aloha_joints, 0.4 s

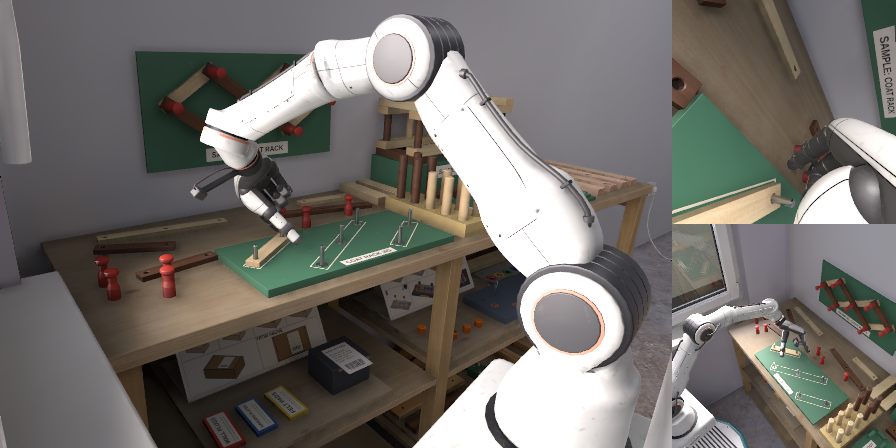R joints 1 38 78 -67 69 17, 716 -177 46, -40 -45 -80, 86 -48 -17, 95, tips 22 -13 176, 21 144 178, 9 62 105, -14 57 93, -30 55 85. Torso joints 371. Base. Camera -38 579 444, 59 -74 -34, -77 -63 3
[0.023, 0.667, 1.354, -1.173, 1.212, 0.302, 0.70, 0.022, -0.013, 0.176, 0.021, 0.144, 0.178, 0.009, 0.062, 0.105, -0.014, 0.057, 0.093, -0.030, 0.055, 0.085, 0.371, 0.000, 0.000, 0.000]

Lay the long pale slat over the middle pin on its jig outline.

[0.023, 0.661, 1.337, -1.166, 1.238, 0.269, 0.70, 0.021, -0.013, 0.176, 0.021, 0.147, 0.177, 0.009, 0.062, 0.104, -0.014, 0.056, 0.093, -0.030, 0.055, 0.084, 0.371, 0.000, 0.000, 0.000]
